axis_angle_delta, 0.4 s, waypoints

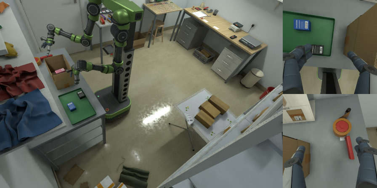R 571 -409 191, 57 0 -82, 0 -100 0, 126, tips 0 -75 145, 12 74 146, -12 74 147. L 476 100 194, 32 -2 -95, 3 -100 3, 93, tips 0 56 145, 12 -54 146, -12 -54 147. Base. Camera 698 1181 1333, -47 -43 -77, -80 58 16

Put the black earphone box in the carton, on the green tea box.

right position: 0.0 0.0 0.0; rotation: -0.68 -0.69 -0.23 0.1; thumb: 0.0 -0.1 0.0; index: 0.0 -0.1 0.0; middle: 0.0 0.0 0.0
left position: -2.3 6.4 -12.6; rotation: 0.07 1.00 0.06 14.8; gripper: 9.3; thumb: 0.0 0.0 0.0; index: 0.0 0.0 0.0; middle: 0.0 0.0 0.0
base: 0.0 0.0 0.0
